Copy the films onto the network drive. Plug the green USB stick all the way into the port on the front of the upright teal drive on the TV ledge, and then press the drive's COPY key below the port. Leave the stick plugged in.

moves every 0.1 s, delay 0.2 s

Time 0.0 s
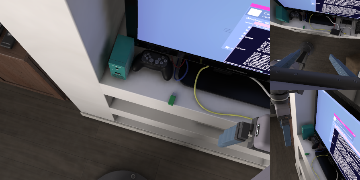C574 R559642260499600500596501471128e498584216

hold
R500504503501500498500
R501511509503500496495
R501520516505501493500
R502529523508501489489
R501535528510501487500
R499539530512502487485
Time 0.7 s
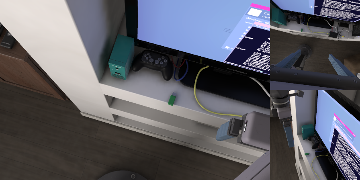C574 R560649265508600506595494470112e495583215

R498542531514502488500
R496543531515502489484
R494543530515502491500
R492544529515501493484
R489544528514501495500
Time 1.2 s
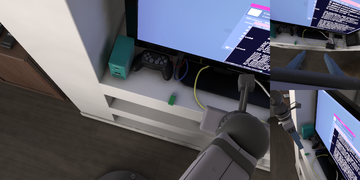C574 R558671281530591527591481463081e487582209

R487544526514501496487
R486545525514500497500
R483545524514499499492
R481545523513498500500
R479545521512497500500
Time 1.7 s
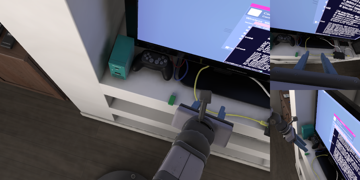C574 R552695295537579549589484458044e492583217

R477546519512497501500
R476545517512496501500
R475543513511496501500
R474541509511496502497
R478532505509496501497
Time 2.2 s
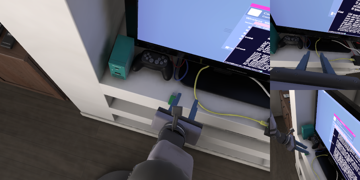C574 R540720305534566567591494460044e507595243

R484521502507497500500
R491511501
hold
hold
hold
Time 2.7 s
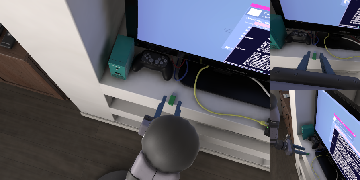C574 R531732307530557576593499463041e514615261

R500500500
hold
R501503502
R502506504500500501496
R502509505
R502511505500500500500
R502511505
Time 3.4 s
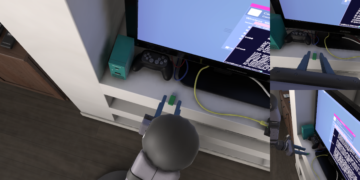C574 R532734308530558576593500464037e515617262

R502509504500500500497
R502506503
R501504501
R500502501
hold
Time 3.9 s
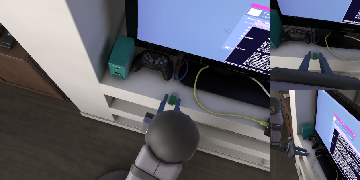C574 R533739310530558576593500464034e516622265

hold
R500500499500500500466
hold
R500500500
hold
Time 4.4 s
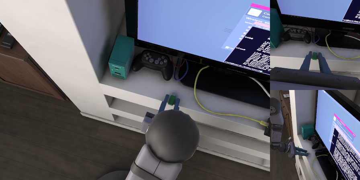C574 R533739310530557576593500464018e516622265

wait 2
R497494501
R492488501
R481485503
R470485506500499500500
R461485508500498500500
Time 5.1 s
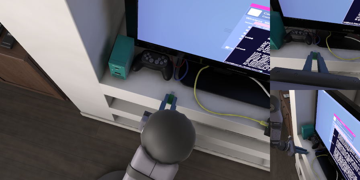C574 R530736311530558576593500463017e514620264

R455486509500498500500
R453487508500497500500
R452486508500497500500
R454484507500497500500
R455482507501497501500
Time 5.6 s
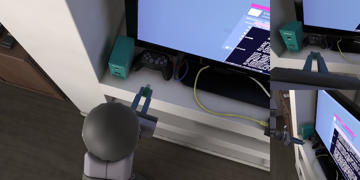C574 R510729315527558577594500467017e491611266

R460482506500497501500
R466482506500497500500
R475484505
R484487504
R491489505
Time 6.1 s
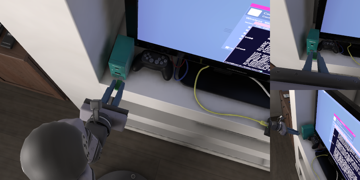C574 R486718318523557579596500472017e472602256

R495492505
R499496505
R500498505
hold
hold
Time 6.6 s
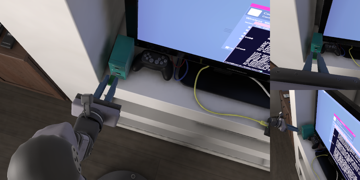C574 R483714321523557579596500472017e470598251

hold
R503501502
R504501504
R504501504
R503500503
hold
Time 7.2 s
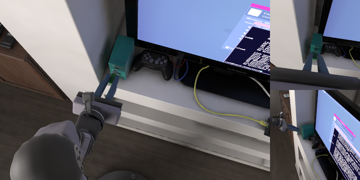C574 R483714322523557579596500472017e471598252

hold
hold
R500500502
R500500503
R500500502
R500500502
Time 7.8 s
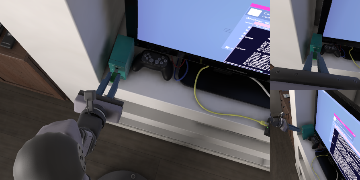C574 R484714323523557579596500472017e472598252

R501500503
R501500503
R502500504
R502500505
R502500505
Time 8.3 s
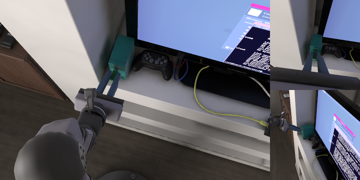C574 R484714325523557579596500472017e472599252

R501500505
R501500504
hold
hold
R501500505
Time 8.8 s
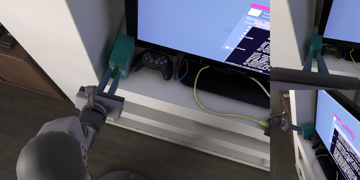C574 R485714326523558578596500472017e473599252

R502500507
R502500509
R503501511
R503501512
R503501513
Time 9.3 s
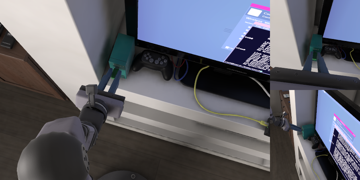C574 R485714326523558578596500472017e473599253

R504501515
R504501516
R504501515
hold
R503501513
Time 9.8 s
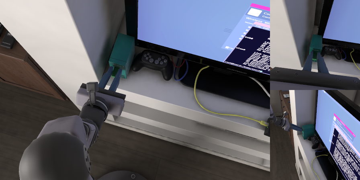C574 R485714328523558578596500472017e474599253

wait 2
R502501509
R501500506
R500500503
R499500500
hold
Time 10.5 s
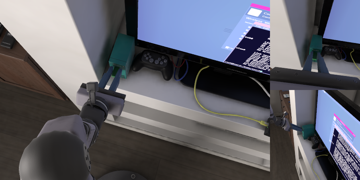C574 R485714328523558578596500472017e473599253

hold
hold
hold
R499500500500500500500
hold
hold
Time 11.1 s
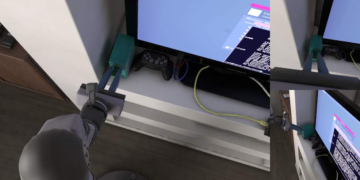C574 R485714328523557579596500472017e473599253

R499500500500500500514
hold
hold
hold
R500501499
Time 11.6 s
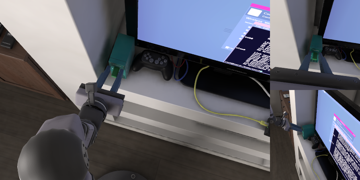C574 R485714328524557578596500472031e473599253

R499504497
R498510495
R498518495
R499524496
R500526499
R500524502500500500468
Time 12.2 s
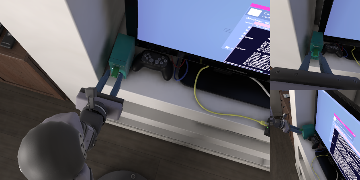C574 R484720326523557578596500472031e471603256

R501518504
R502511505
R502505503
hold
hold
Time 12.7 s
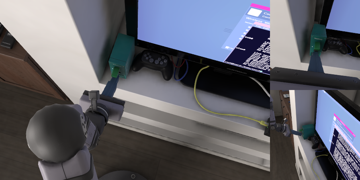C574 R485730327524557579596500472000e469612265

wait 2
R500500502
R501500505
R502500505
R502500504
R501500504
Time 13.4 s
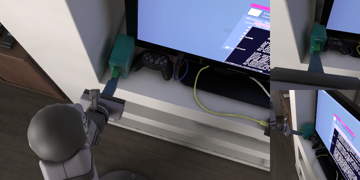C574 R485730328524557579596500472000e470613265

hold
hold
R499499498
R497499490
R494500479
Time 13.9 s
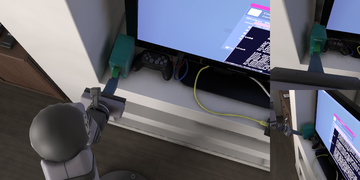C574 R485730329523558578596500472000e470613265

R491501471
R490501470
R491501471500500500540
R494500478500500501540
R496500486500500500540
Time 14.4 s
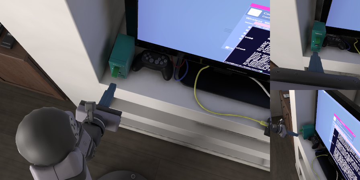C574 R482730318523557579596500472000e464612263

R499500493500500500540
R499501498500500500540
R500501500500500500540
R500500500500500500532
hold
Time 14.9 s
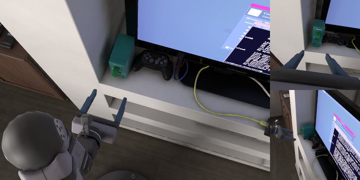C574 R480730311523557579596500472093e460613262

hold
hold
hold
hold
hold
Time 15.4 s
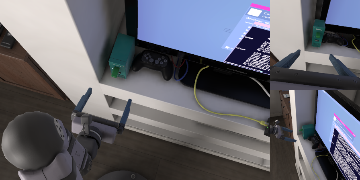C574 R480730311523557579596500472127e460613262

hold
hold
hold
hold
hold
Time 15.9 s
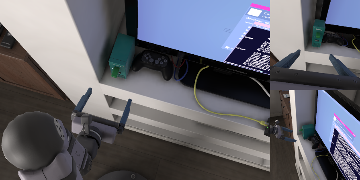C574 R480730311523557579596500472127e460613262

done
